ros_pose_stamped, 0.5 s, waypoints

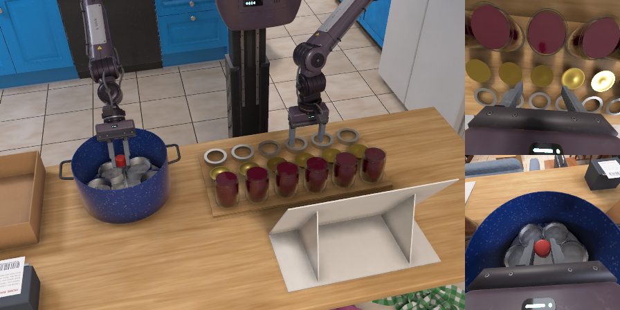R 481 -518 122, 71 0 -71, 0 -100 0, 29. L 499 45 113, 0 0 -100, 0 -100 0, 79. Base. Camera 1648 -399 1115, -74 14 -66, 20 98 -3
right_pose: {position: {x: 0.4812, y: -0.5182, z: 0.1222}, orientation: {x: -0.923, y: 0.000, z: -0.384, w: 0.001}}
right_gripper: {position: 0.0289}
left_pose: {position: {x: 0.4990, y: 0.0447, z: 0.1130}, orientation: {x: 1.000, y: 0.000, z: 0.001, w: 0.000}}
left_gripper: {position: 0.0790}
base: {forward: 0.0000, left: 0.0000, turn_left: 0.000}

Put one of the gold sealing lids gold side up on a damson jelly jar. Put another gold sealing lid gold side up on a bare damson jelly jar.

right_pose: {position: {x: 0.4792, y: -0.5186, z: 0.1227}, orientation: {x: -0.924, y: 0.000, z: -0.383, w: 0.001}}
right_gripper: {position: 0.0550}
left_pose: {position: {x: 0.4989, y: 0.0444, z: 0.1129}, orientation: {x: 1.000, y: 0.000, z: 0.001, w: 0.000}}
